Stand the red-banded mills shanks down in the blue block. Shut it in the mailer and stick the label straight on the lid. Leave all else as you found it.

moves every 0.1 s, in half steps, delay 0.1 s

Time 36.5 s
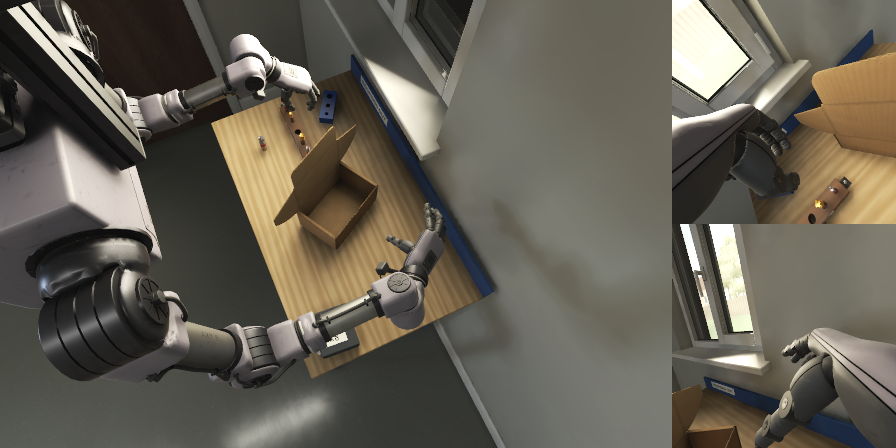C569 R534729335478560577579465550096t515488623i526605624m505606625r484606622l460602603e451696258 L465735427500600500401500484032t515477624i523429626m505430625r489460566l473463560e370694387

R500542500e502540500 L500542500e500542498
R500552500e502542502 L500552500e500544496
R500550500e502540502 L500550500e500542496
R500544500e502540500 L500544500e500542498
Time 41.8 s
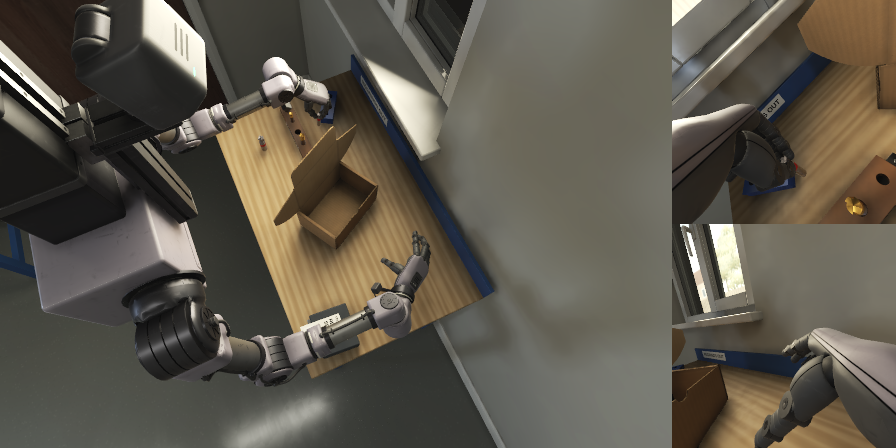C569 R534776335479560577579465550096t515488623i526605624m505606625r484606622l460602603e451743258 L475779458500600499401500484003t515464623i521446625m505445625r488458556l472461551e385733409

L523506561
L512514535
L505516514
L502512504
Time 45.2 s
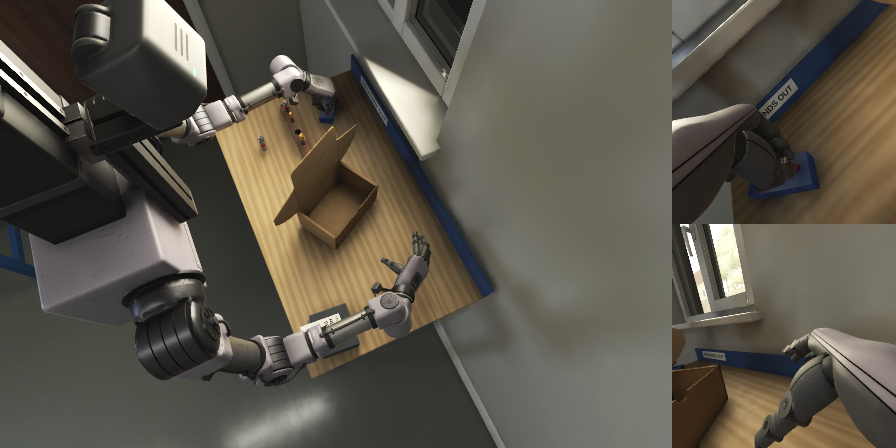C569 R534776335478560577579465550096t515488623i526605624m505606625r484606622l460602603e451743258 L479790467506600501401506484005t515465624i521446625m505445625r488457555l472460550e392732411

Lt499500500i500499500m500499500
Lt500501500i500498500m500499500
Lt500505500i501494500m500494500r500500501
Lt500510500i501488500m500488500r500502505l500501504
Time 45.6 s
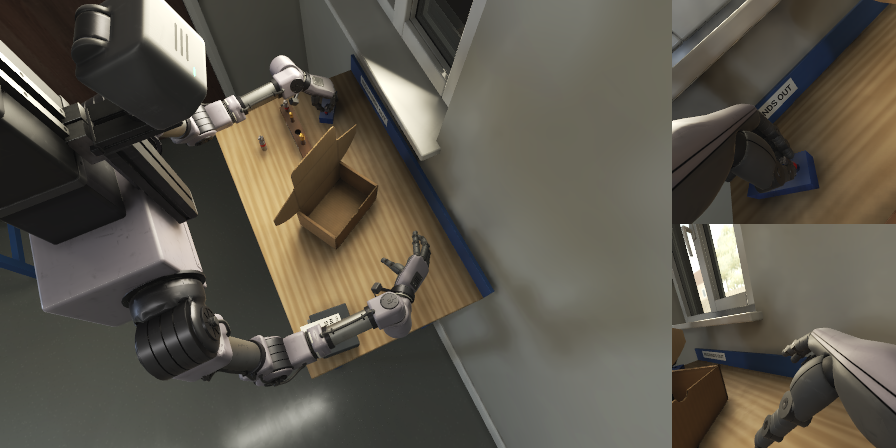C569 R534776335478560577579465550096t515488623i526605624m505606625r484606622l460602603e451743258 L479790467505600501401506484008t515467624i521444625m505443625r488457555l472460550e392732411

Lt500511500i501487500m500487500r500503506l500501505
Lt500510500i501489500m500490500r500503507l500501504
Lt500505500r500501505l500501504
Lt500501500r500500504l500501504
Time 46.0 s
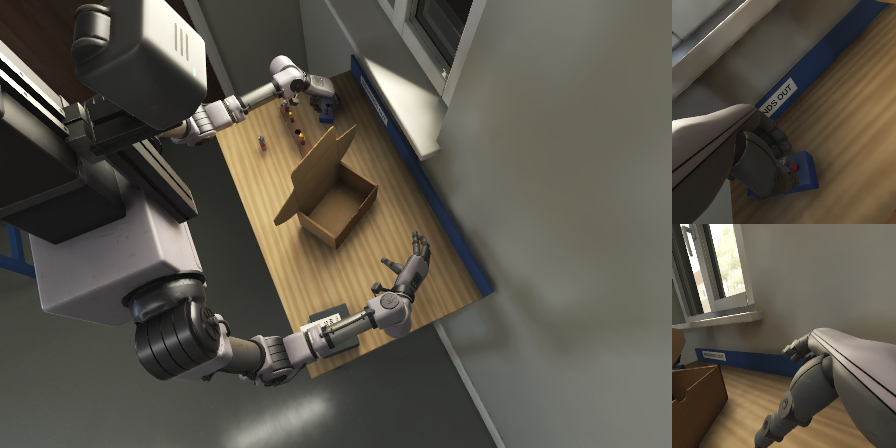C569 R534776335478560577579465550096t515488623i526605624m505606625r484606622l460602603e451743258 L479790467505600501401505484035t515479624i523429625m505429625r489460563l473461555e392732411

Ll500501503
Ll500501502
L500496500
L500486500
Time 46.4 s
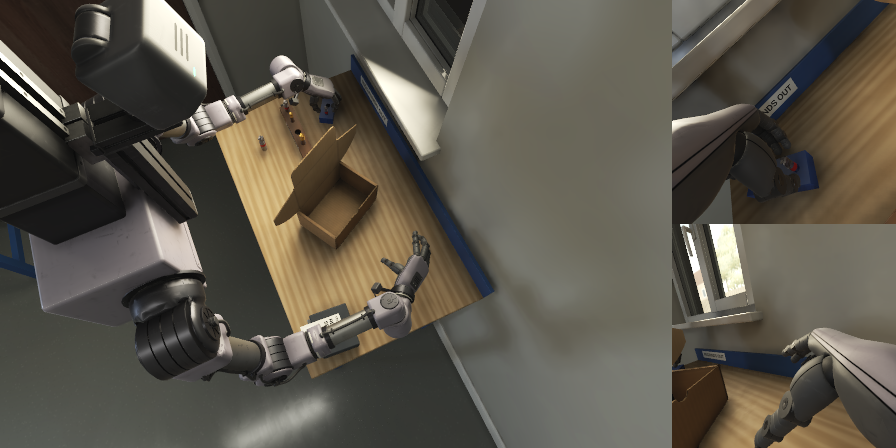C569 R534776335478560577579465550096t515488623i526605624m505606625r484606622l460602603e451743258 L479790467505600501401505484036t515479624i523428625m505428625r489460566l473462559e392732411

L492474500
L480462503
L456464508
L427482512500500504500
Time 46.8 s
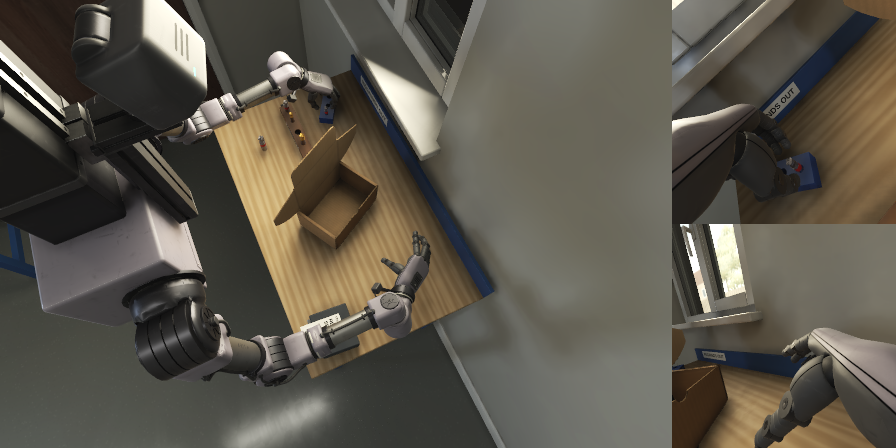C569 R534776335478560577579465550096t515488623i526605624m505606625r484606622l460602603e451743258 L476784467506600501401506484036t515479624i523428625m505428625r489460566l473462559e385730414

L407496515498500504500
L401500516498500504500
L409500515498500504500
L423500512498500504500
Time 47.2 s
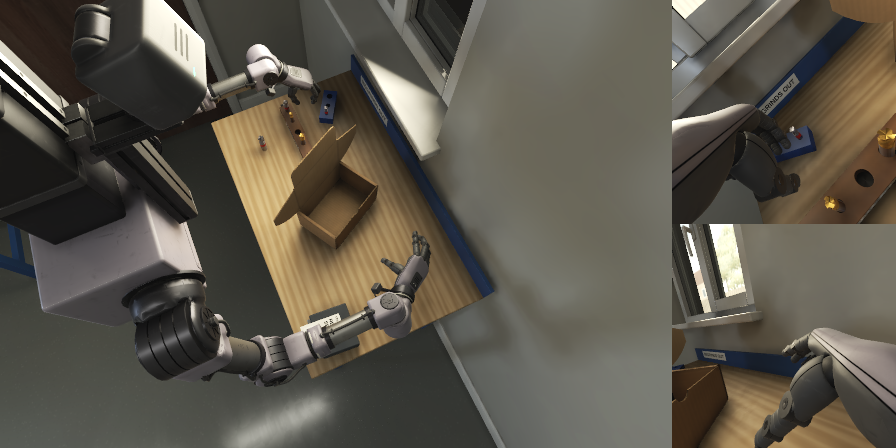C569 R534776335478560577579465550096t515488623i526605624m505606625r484606622l460602603e451743258 L458782470503600501401503484036t515479624i523428625m505428625r489460566l473462559e369724419

L438502509
L460502508
L480500505500500502500
hold
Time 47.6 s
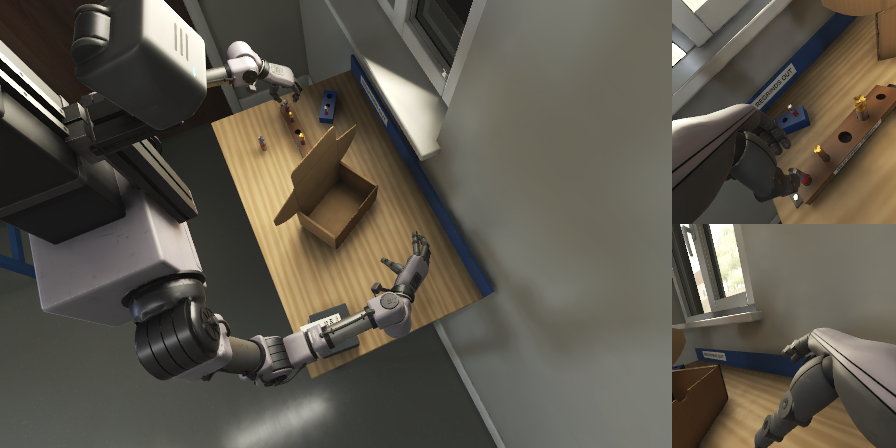C569 R534776335478560577579465550096t515488623i526605624m505606625r484606622l460602603e451743258 L444783473501600500401501484036t515479624i523428625m505428625r489460566l473462559e356714425

hold
hold
L498508502t500499500i500502500m500502500
L498514502t500496500i500505500m500505500
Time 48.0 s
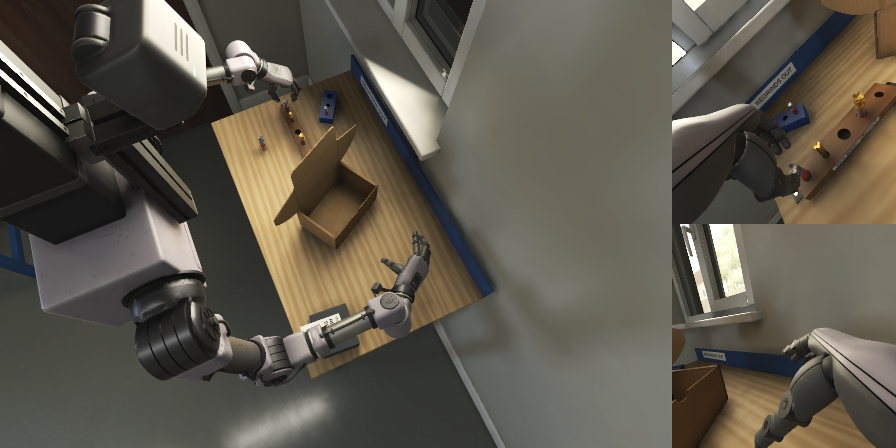C569 R534776335478560577579465550096t515488623i526605624m505606625r484606622l460602603e451743258 L444783473500600500401500484035t515479624i523428625m505428625r489460566l473462559e356714425

L498524502t500492500i499508500m500508500
L498532502498500500500t500490500i499510500m500510500
L498528502t500490500i499510500m500510500
L500518502t500492500i500505500m500505500
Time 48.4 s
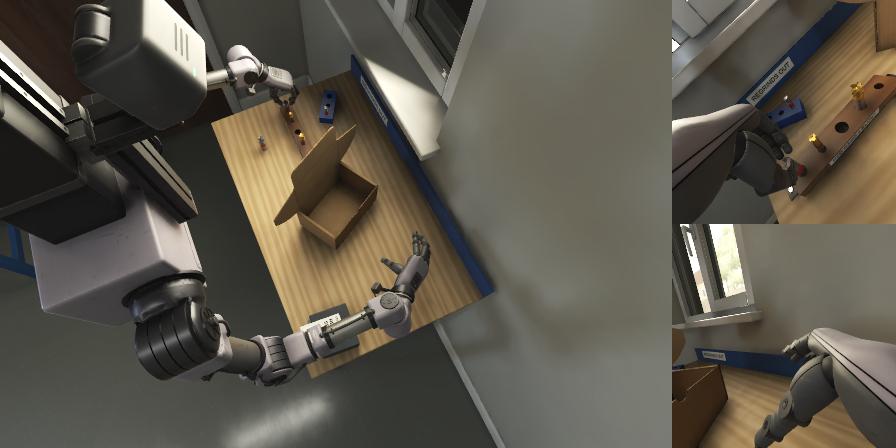C569 R534776335479560577579465550096t515488623i526605624m505606625r484606622l460602603e451743258 L444789473500600499401500484014t515468624i522439626m505439625r489460566l473462559e359718422

L500508500t500498500i500503500m500504500
Lt501499499i500503499m500502499
Lt501492497i499506498m500505498r500500498l500500498
L500502500t502483494i499509497m500507496r500500497
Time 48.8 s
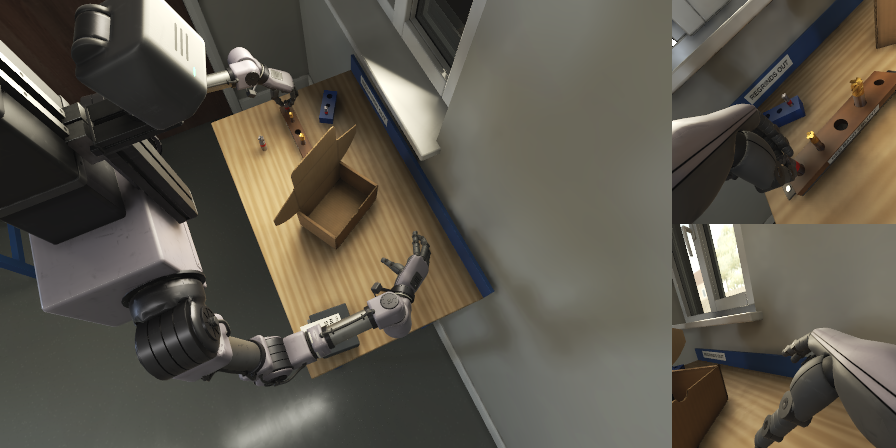C569 R534776335478560577579465550096t515488623i526605624m505606625r484606622l460602603e451743258 L444790473500600500401500484010t515467624i521442625m505442625r489460565l473462559e359719422

Lt502482494i499509497m500507497r500500497l500500497
Lt502482494i499510497m500508497r500500497
Lr500500497l500500498
Li499510496m500508496r500500497l500500498
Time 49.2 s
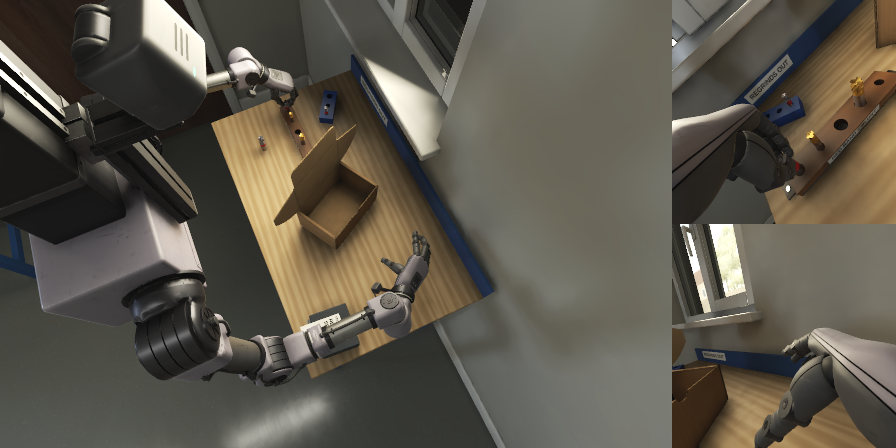C569 R534776335478560577579465550096t515488623i526605624m505606625r484606622l460602603e451743258 L444790473500600500401500484007t515465624i521443625m505443625r489460561l473462556e359719422

Lr500499497l500500498
L500500500
L500492500r500499498l500499498
L500482500
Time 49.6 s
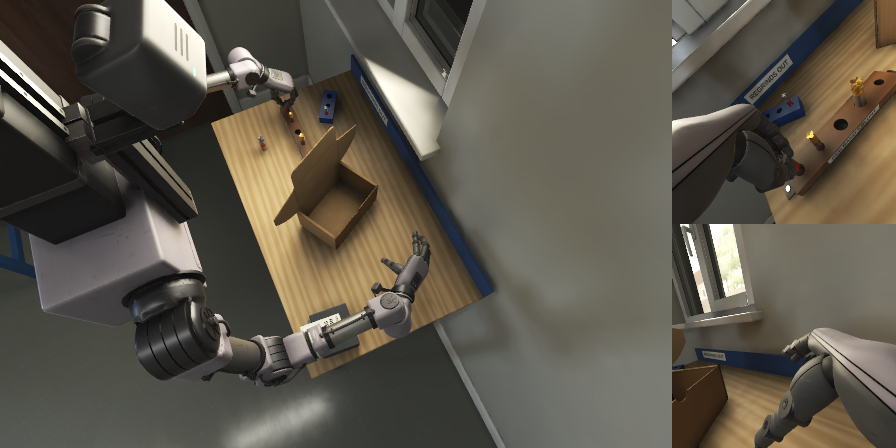C569 R534776335478560577579465550096t515488623i526605624m505606625r484606622l460602603e451743258 L444790473500600499401500484007t515466624i521443625m505443625r488459558l473462554e359719422

L500466502
L506452502m500507497r500499499l500499498
L536458504500494500500
L568472506500486500500
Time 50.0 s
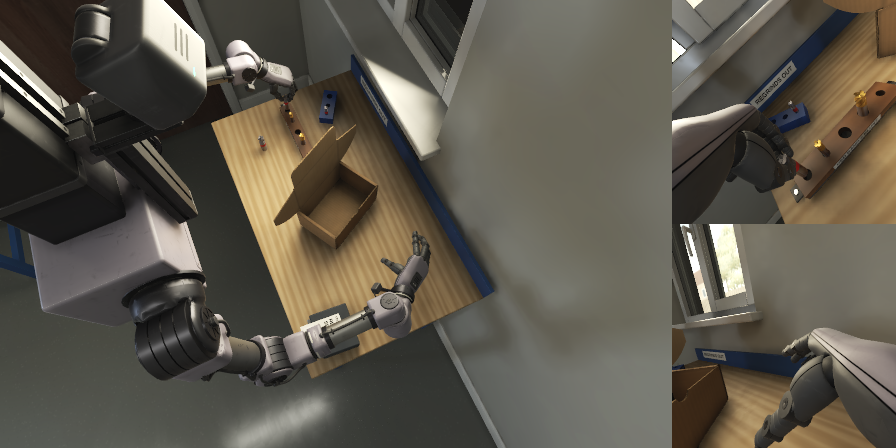C569 R534776336478560577579465550096t515488623i526605624m505606625r484606622l460602603e451743258 L446781474500600500402500482007t515466624i521443625m505443625r488458556l472461551e358715425

L594484505500480500500
L599490506500480500500
L599494506502480500500
L593496507502482500500
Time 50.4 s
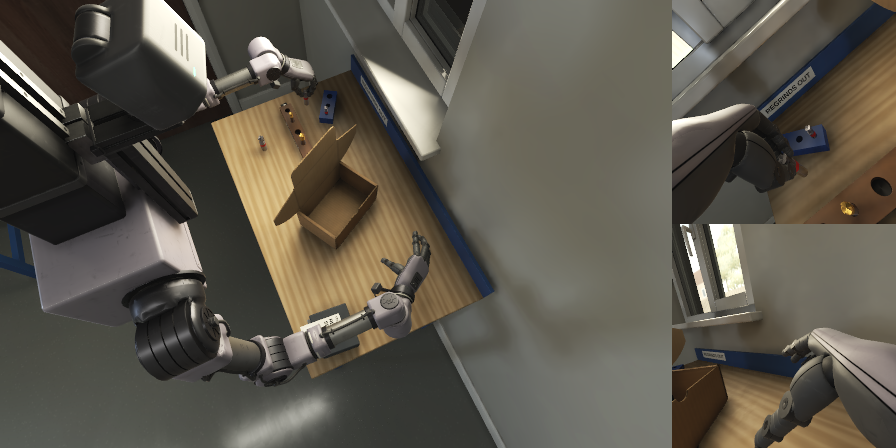C569 R534776335479560577579465550096t515488623i526605624m505606625r484606622l460602603e451743258 L467779475500600499405500468007t515465624i521443625m505443625r488458556l472461551e380727418

L576502506500484500500
L558508505500488500500
L532512502
L514514499502498500500
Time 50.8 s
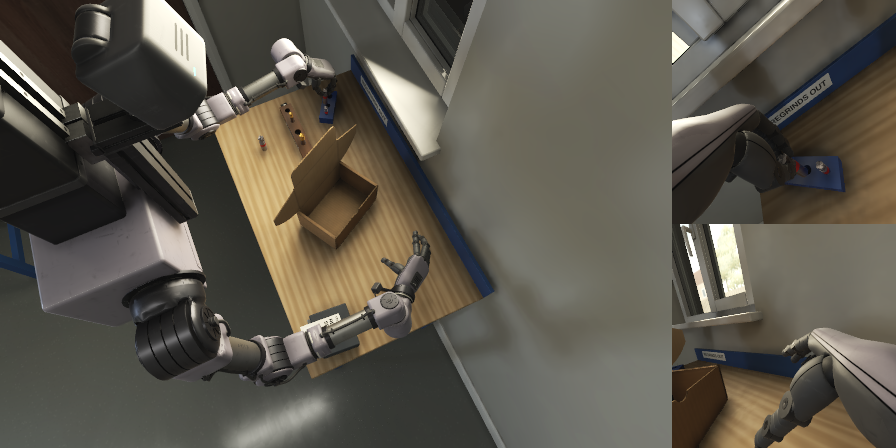C569 R534776335479560577579465550096t515488623i526605624m505606625r484606622l460602603e451743258 L480780476500600499408500460007t515465624i521443625m505443625r488458556l472461551e397730414

L502510500
hold
hold
L502504502
L502508502
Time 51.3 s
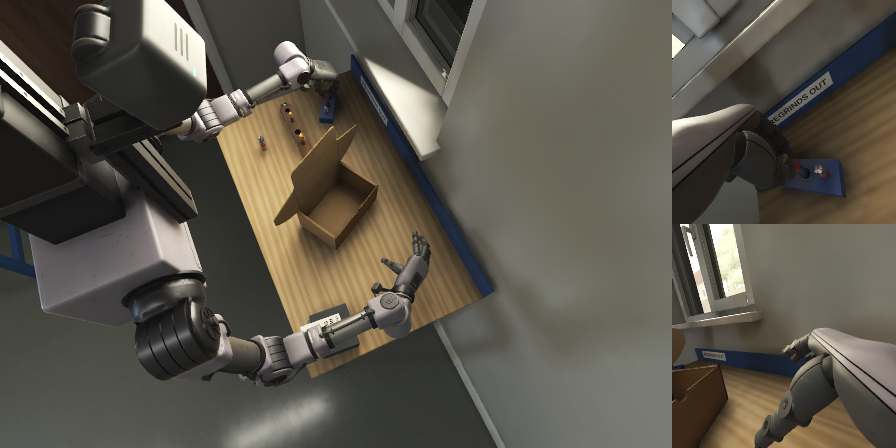C569 R534776335478560577579465550096t515488623i526605624m505606625r484606622l460602603e451743258 L480781476500600500408500460007t515465624i521443625m505443625r488458556l472461551e398730413

L502508502
L500508502
L500510500
L500508500
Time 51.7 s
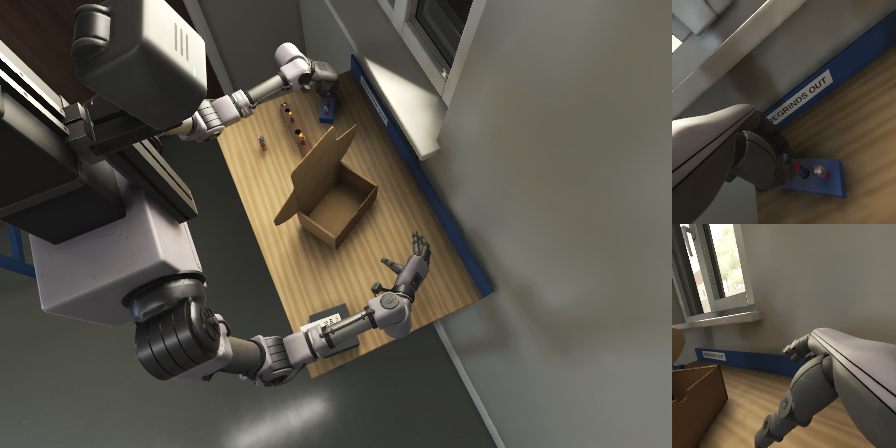C569 R534776335478560577579465550096t515488623i526605624m505606625r484606622l460602603e451743258 L480784476500600500408500460007t515465624i521443625m505443625r488458556l472461551e399730413

L500506500
hold
L500502500
hold
